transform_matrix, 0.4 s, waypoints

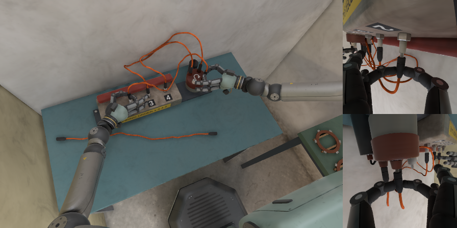R 661 -97 157, 70 69 -18, -70 71 2, 10, tips 0 -16 128, 23 77 145, 0 11 131, -23 77 146. L 685 247 137, 68 -71 -19, 71 70 -2, 9, tips 0 15 129, 23 -78 145, 0 -12 129, -23 -78 145. Base. Camera 223 284 927, 36 -20 -91, -37 -93 5
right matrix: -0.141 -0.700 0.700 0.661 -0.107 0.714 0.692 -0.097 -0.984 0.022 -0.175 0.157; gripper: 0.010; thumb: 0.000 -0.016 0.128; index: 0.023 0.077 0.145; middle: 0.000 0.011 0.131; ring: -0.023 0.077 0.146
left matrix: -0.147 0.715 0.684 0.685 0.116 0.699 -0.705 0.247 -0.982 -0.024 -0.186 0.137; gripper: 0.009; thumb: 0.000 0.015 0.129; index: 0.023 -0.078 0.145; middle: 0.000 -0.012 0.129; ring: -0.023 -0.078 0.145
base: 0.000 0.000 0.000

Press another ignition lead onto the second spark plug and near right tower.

right matrix: -0.146 -0.700 0.699 0.660 -0.110 0.714 0.692 -0.097 -0.983 0.024 -0.182 0.143; gripper: 0.000; thumb: 0.000 0.002 0.117; index: 0.023 0.077 0.146; middle: 0.000 -0.017 0.110
left matrix: -0.153 0.714 0.683 0.685 0.118 0.700 -0.705 0.247 -0.981 -0.028 -0.191 0.123; gripper: 0.000; thumb: 0.000 -0.004 0.116; middle: 0.000 0.015 0.107
